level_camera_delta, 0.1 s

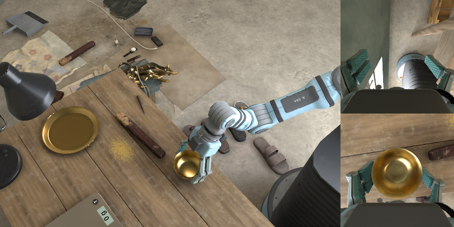R 58 987 510, -38 90 -22, -50 0 87, 99. L 444 1030 3, 3 100 -3, -69 4 72, 120. Camera 1796, 0 81 59, 100 0 0

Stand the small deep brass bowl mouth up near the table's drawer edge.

R499514513500503500490 L501500500
